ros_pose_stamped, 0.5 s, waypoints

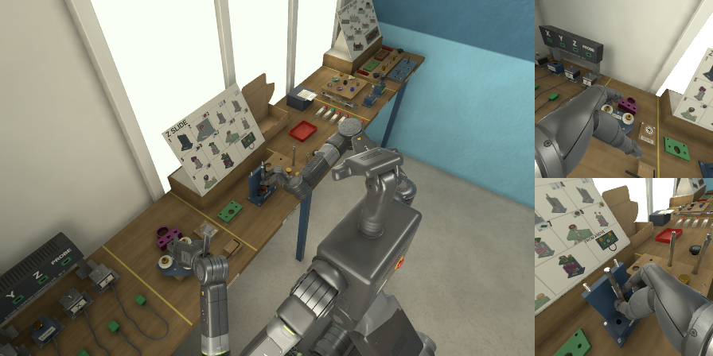R 516 -112 96, 67 38 -64, 50 -87 2, 4, tips 16 32 124, 16 58 126, 6 45 63, -10 43 56, -22 41 51. L 440 302 214, 49 -59 -64, -77 -64 0, 96, tips 15 12 123, 21 -106 124, 4 -106 125, -13 -107 122, -28 -104 102. Base. Camera -135 552 1145, 46 -48 -74, -74 -67 -2
right_pose: {position: {x: 0.5156, y: -0.1116, z: 0.0964}, orientation: {x: -0.874, y: -0.238, z: -0.411, w: 0.103}}
right_gripper: {position: 0.0043}
right_thumb: {thumb_x: 0.0160, thumb_y: 0.0323, thumb_z: 0.1244}
right_index: {index_x: 0.0157, index_y: 0.0584, index_z: 0.1261}
right_middle: {middle_x: 0.0063, middle_y: 0.0449, middle_z: 0.0625}
right_ring: {ring_x: -0.0101, ring_y: 0.0434, ring_z: 0.0557}
right_little: {little_x: -0.0218, little_y: 0.0414, little_z: 0.0512}
left_pose: {position: {x: 0.4405, y: 0.3025, z: 0.2141}, orientation: {x: 0.822, y: -0.383, z: 0.382, w: 0.180}}
left_gripper: {position: 0.0960}
left_thumb: {thumb_x: 0.0150, thumb_y: 0.0120, thumb_z: 0.1231}
left_index: {index_x: 0.0211, index_y: -0.1057, index_z: 0.1242}
left_middle: {middle_x: 0.0040, middle_y: -0.1062, middle_z: 0.1253}
left_ring: {ring_x: -0.0126, ring_y: -0.1069, ring_z: 0.1215}
left_little: {little_x: -0.0282, little_y: -0.1044, little_z: 0.1022}
base: {forward: 0.0000, left: 0.0000, turn_left: 0.000}

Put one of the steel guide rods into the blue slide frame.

right_pose: {position: {x: 0.5159, y: -0.1119, z: 0.0960}, orientation: {x: -0.875, y: -0.235, z: -0.409, w: 0.108}}
right_gripper: {position: 0.0084}
right_thumb: {thumb_x: 0.0159, thumb_y: 0.0299, thumb_z: 0.1244}
right_index: {index_x: 0.0146, index_y: 0.0640, index_z: 0.1258}
right_middle: {middle_x: 0.0064, middle_y: 0.0429, middle_z: 0.0682}
right_ring: {ring_x: -0.0101, ring_y: 0.0408, ring_z: 0.0604}
right_little: {little_x: -0.0218, little_y: 0.0404, little_z: 0.0542}
left_pose: {position: {x: 0.4405, y: 0.3025, z: 0.2140}, orientation: {x: 0.822, y: -0.383, z: 0.382, w: 0.180}}
base: {forward: -0.0005, left: 0.0000, turn_left: 0.000}
